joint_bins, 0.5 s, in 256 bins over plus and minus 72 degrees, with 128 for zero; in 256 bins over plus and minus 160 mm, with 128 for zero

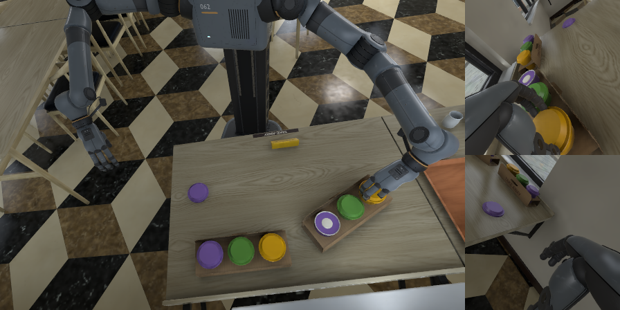R joints 75 85 -95 95 121 -31 -32, 600 -362 148, 0 1 -100, 77 64 1, 88, tips 17 -6 124, 28 99 124, 6 99 125, -17 99 121. L joints 20 65 -7 58 100 -76 -73, 524 571 95, 2 -1 -100, -67 75 -2, 57, tips 17 -10 124, 27 -84 125, 6 -84 124, -13 -41 61. Torso joints 663. Base. Camera 956 296 881, -50 -23 -83, -25 96 -11

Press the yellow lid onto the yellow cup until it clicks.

128 129 128 128 128 128 127 234 128 128 128 128 128 128 128 128 128 128 128 128 125 130 130 133 129 128 131 111 128 128 128 128 128 128 128 128 128 128 128 128 128 128 128 128
